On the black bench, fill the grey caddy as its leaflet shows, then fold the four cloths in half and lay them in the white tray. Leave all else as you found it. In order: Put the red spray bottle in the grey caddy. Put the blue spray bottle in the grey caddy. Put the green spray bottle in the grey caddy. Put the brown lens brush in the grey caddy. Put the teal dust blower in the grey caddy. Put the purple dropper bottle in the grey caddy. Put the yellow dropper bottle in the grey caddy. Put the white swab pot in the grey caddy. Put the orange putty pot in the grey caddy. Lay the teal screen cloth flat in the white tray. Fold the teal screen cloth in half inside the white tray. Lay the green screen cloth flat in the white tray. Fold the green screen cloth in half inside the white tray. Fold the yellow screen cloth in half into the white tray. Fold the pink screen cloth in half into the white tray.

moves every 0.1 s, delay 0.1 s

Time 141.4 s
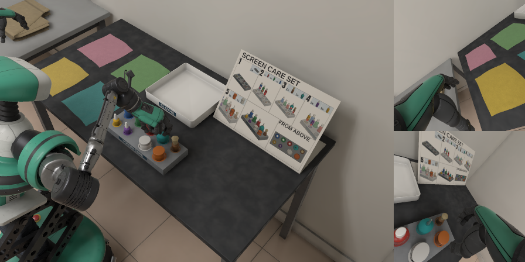C549 R464740462500600500599500490048t515516625i524578625m506579625r490540566l479539559e421707382 L308729587500600500444500417096t515512623i521394624m504394625r487393622l472396602e237738542

R499490502500495500500i500501500
Rm500501500
R500500500
hold
hold
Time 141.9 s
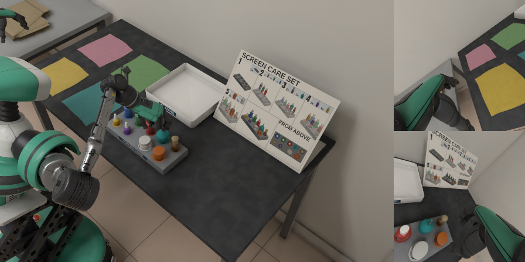C549 R464735463500600500600500498048t515515625i524579625m506578625r490540566l479539559e421708381 L308729587500600500444500417096t515512623i521394624m504394625r487393622l472396602e237738542

Ri500499500
R501501500502499501500
R502503500504499503500
R503505501506499504500e509515496
R504506503507498506500e514521496
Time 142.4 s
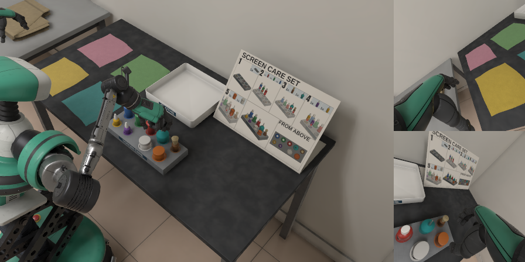C549 R464736463498600503600502499048t515515625i524578625m506579625r490540566l479539559e421709380 L308729587500600500444500417096t515512623i521394624m504394625r487393622l472396602e237738542

R504508506509497507500e517526498
R504509510510495508500e520531500
R502509515511494509500e523534504
R500509520511492509500e525535509
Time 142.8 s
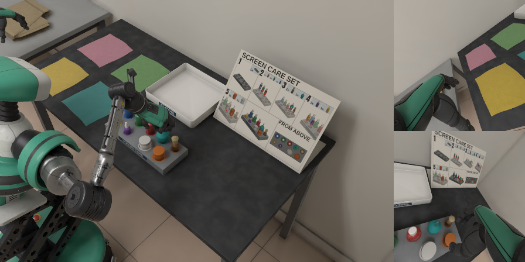C549 R465739466488598515599512504048t515515625i524578625m506579625r490540566l479539559e428720379 L308729587500600500444500417096t515512623i521394624m504394625r487393622l472396602e237738542

R497509527511490509500e528536516
R493507534510488509500e530535523
R487504540509485508500e531531531
R481500546509483506500
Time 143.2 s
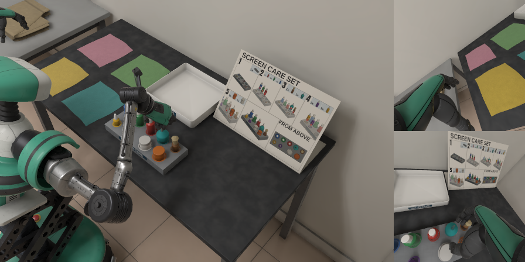C549 R463742478471592527595523521048t515515625i524578625m506579625r490540566l479539559e440735386 L308729587500600500444500417096t515512623i521394624m504394625r487393622l472396602e237738542

R474495551508482504500e528520544
R467491553506481502500e525511550
R459486553504480500500e520500553
R453484551503479497500e515493557
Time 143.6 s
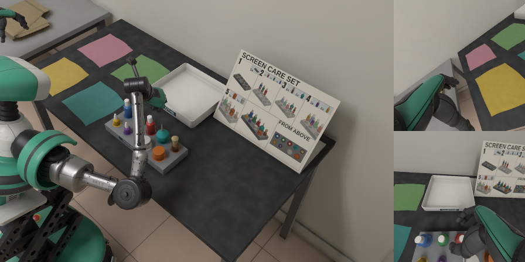C549 R452740498458586527584526548048t515515625i524578625m506579625r490540566l479539559e452744405 L308729587500600500444500417096t515512623i521394624m504394625r487393622l472396602e237738541

R449481548502479494500e510487557
R445481542501481492500e504480554
R443482537499482489500e498474553
R444483532499484487500e492468548
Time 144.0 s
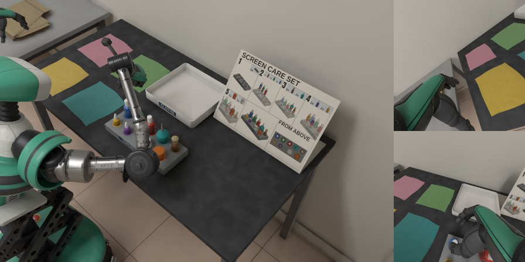C549 R430733518458589516567519571048t515515625i524578625m506579625r490540566l479539559e456738429 L308729587500600500444500417096t515512623i521394624m504394625r487393622l472396602e238738542

R445486526499486486500e488467542
R449489520498488486500e484467535
R455492516498489486500e481466529
R461495512498491486500e480469524
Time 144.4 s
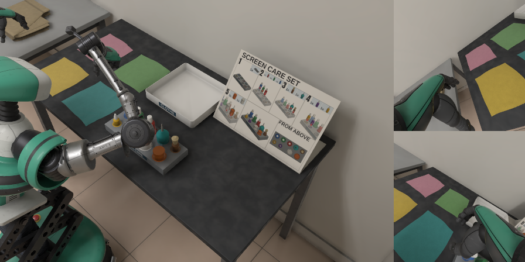C549 R407727530475597505553510584048t515515625i524578625m506579625r490540566l479539559e451724448 L308729587500600500444500417096t515512623i521394624m504394625r487393622l472396602e237738542

R466496509499493487500e481474520
R472497507499495489500e483479516
R479499505499496491500e485483512
R486500503499498494500e489488507
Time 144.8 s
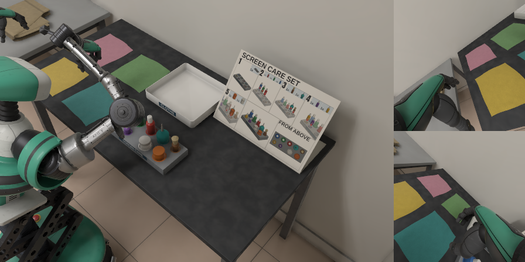C549 R393726534493600501545502590048t515515625i524578625m506579625r490540566l479539559e443712457 L308729587500600500444500417096t515512623i521394624m504394625r487393622l472396602e237738542

R491500502500499496500e493492504
hold
hold
hold
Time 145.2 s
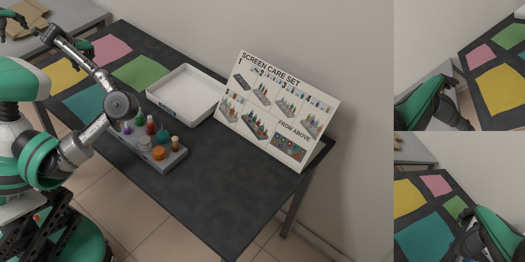C549 R389726535500600500542500591048t515515625i524578625m506579625r490540566l479539559e439709460 L308729587500600500444500417096t515512623i521394624m504394625r487393622l472396602e237738542

hold
R500499500
B501494498
B503481492
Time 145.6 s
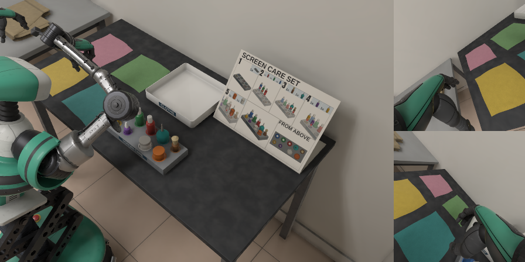C549 R389726535500600500543500590048t515515625i524578625m506579625r490540566l479539559e440709460 L308729587500600500444500417096t515512623i521394624m504394625r487393622l472396602e237738542

B505465486
B506455482
B506451480
B506456482
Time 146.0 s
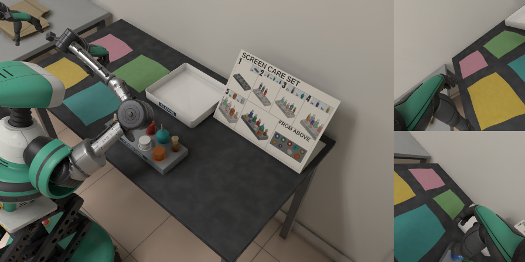C549 R408726525500600500547500589048t515515625i524578625m506579625r490540566l479539559e452709450 L329729580500600500440500420096t515512623i521394624m504394625r487393622l472396602e253738539

B504467487
B502483493
hold
hold
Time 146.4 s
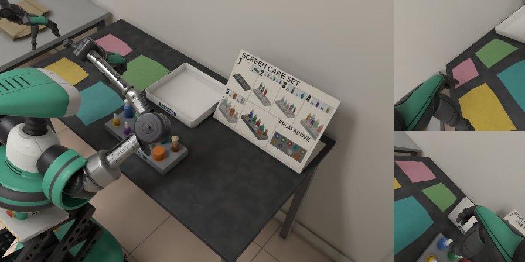C549 R421726516499600500549500587048t515515625i524578625m506579625r490540566l479539559e465709438 L344729574499600500438500422096t515512623i521394624m504394625r487393622l472396602e270738535

hold
hold
hold
hold
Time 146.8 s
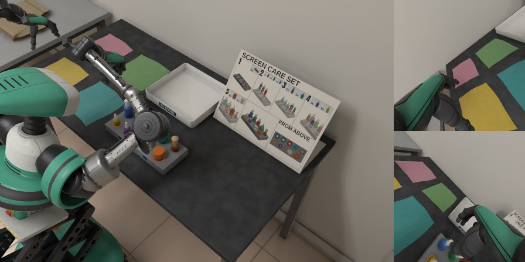C549 R421726516500600500549500587048t515515625i524578625m506579625r490540566l479539559e465709438 L343729575500600500438500422096t515512623i521394624m504394625r487393622l472396602e270738535

hold
hold
Li501500500r500505501
Lm501500500r500528499l501515506
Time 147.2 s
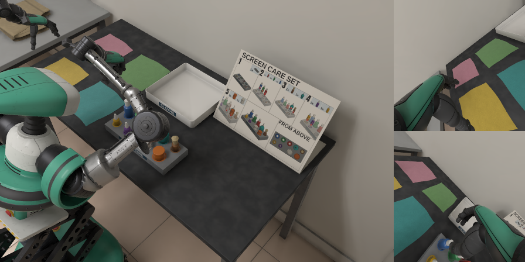C549 R420726516500600500549500587048t515515625i524578625m506579625r490540566l479539559e465709438 L343729575500600500438500422096t515512623i521394624m504394625r487393622l472396602e270738535

Li502500500m502500500r501560477l505546502
Lr502558452l507563477
Lr505532448l505546454
Lr502507469l504517459
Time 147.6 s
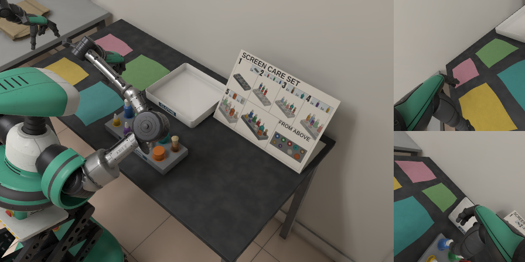C549 R420726516500600500549500587048t515515625i524578625m506579625r490540566l479539559e465709438 L343729575500600500438500422096t515512623i523394624m506394625r490459586l477455593e270738535

Lr500500490l501501481
Lr500500498
R499501500 L502501498500501500500i501503501r500500499l500499497
R496505501 L507504495500502499500t500494502i500506502m500503501r500499498l500499497
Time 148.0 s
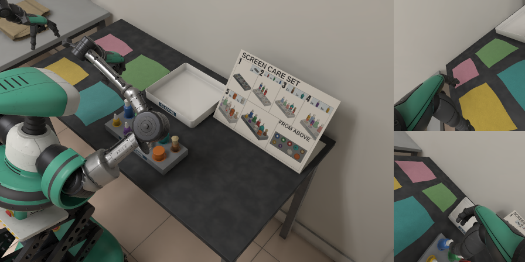C549 R420726516500600500549500587048t515515625i524578625m506579625r490540566l479539559e465709438 L343729575500600500438500422096t515512623i523395624m506394625r490460567l479462562e270738535

R492510503501501501500t500501500m500499500 L513509491499504499500t500499500i500504501m500501500r500500499
R487516506502502502500 L519514487498506498500t500495501i500503500m500504500
R484519507502502503500 L524517485498507497500t500494500i500503499m500504499
R483520507502502502500 L525518484498508497500t500493501i500504500m500504500
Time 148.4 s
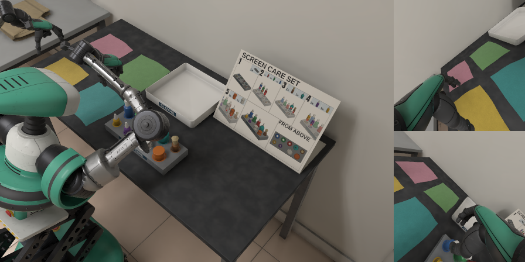C549 R416731518498600502551500586047t515516625i524578625m506578625r490540566l479539559e465710440 L350734570502600498432500426094t515508624i523401626m506397625r490460566l478461560e269739535

R484520506503502502500i500499500m500499500 L526517483498508497500t500494500i500505500m500505500
R484520506503501502500 L526517483498508497500t500495500i500505500m500505500
R484520507503501503500t500501500 L526517483498508497500t500496500i500504500m500509500
R484520507502502503500e496503510 L525518483498508497500t500495500i500505500m500505500
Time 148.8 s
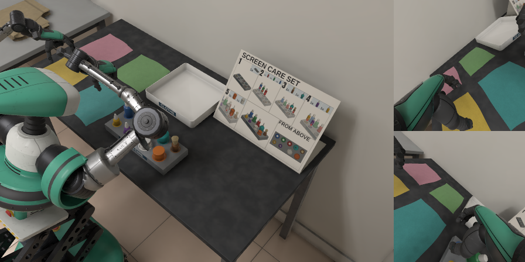C549 R410739521496600505553498585046t515516625i524577625m506577625r490540566l479539559e464712444 L360740564505600495425501434081t515500624i523406625m506402625r490460566l478461560e270739535

R484520507502502502500i500499500e495501510 L525518484498508497500t500495500i500505500m500505500
R485520506502502502500 L524519484498508497500t500495500i500505500m500505500
R487521505503502502500 L521519486499507497500t500496500i500505500m501509500
R491522503 L515520490499505498500t500496500i500505500m501505500
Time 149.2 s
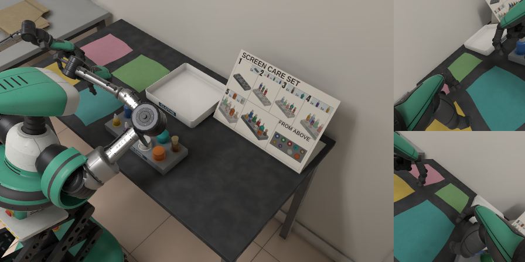C549 R403748524492599508555498583045t515517625i524577625m506577625r490540566l479539559e462713449 L370748557508599492418502443069t515495624i523412625m506410625r490460566l478461560e271739537

R494521503501500501500 L510520494499503499500t500496500i500505500m500505500
R496521502 L505520496t500496500i500505500m500505500
R498522501 L502521498t500496500i500505500m500505500
R499521500e501505502 L501521500t500496500i500505500m500505500
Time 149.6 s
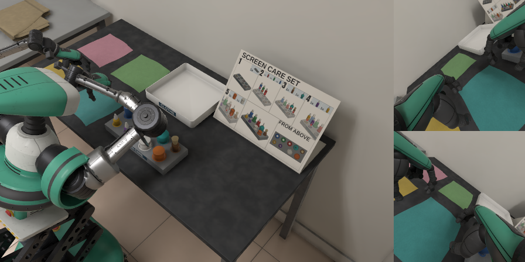C549 R400758525491599510556497583045t515517625i524576625m506577625r490540566l479539559e462717452 L375758554509599490415503447055t515489624i523419625m506419625r490460566l478461560e271741537

R500522500 L500522500t500496500m500504500
R500522500 L500522500t500496500
R500520500 L500520500i500502500
R500516499 L500516500t500491499i500506499m500505499r500499498l501500498
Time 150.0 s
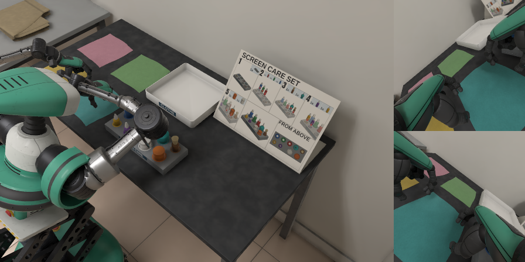C549 R400767525491599509556497583045t515517625i524576625m506577625r490540566l479539559e463720453 L375766554509599490415503447047t515485624i523423625m506423625r490460566l478461560e269743535

R500511499 L499511500t499500500i501500500m500501500r500499500l501500500
Lt499500500i500498500m500499500r500500501
Ll500500501
Lt500501500i500499500
